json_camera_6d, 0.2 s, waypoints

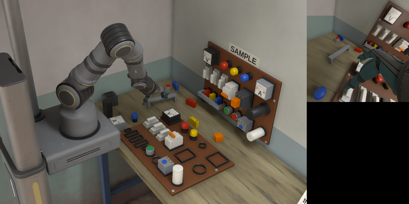R 3 -9 1737, -16 62 77, 87 -28 41, 81, tips 12 -8 104, 18 86 105, 4 87 105. Base. Camera 1081, 0 -83 -56
{"arm": {"position": [0.003, -0.009, 1.737], "rotation": [-0.467, -0.731, 0.497, 0.870, -0.280, 0.406], "gripper": 0.081, "thumb": [0.012, -0.008, 0.104], "index": [0.018, 0.086, 0.105], "middle": [0.004, 0.087, 0.105]}, "base": [0.000, 0.000, 0.000]}

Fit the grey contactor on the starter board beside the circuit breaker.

{"arm": {"position": [-0.046, -0.033, 1.779], "rotation": [-0.455, -0.769, 0.449, 0.870, -0.277, 0.408], "gripper": 0.081, "thumb": [0.013, -0.008, 0.104], "index": [0.017, 0.086, 0.106], "middle": [0.004, 0.087, 0.105]}, "base": [0.000, 0.000, 0.000]}
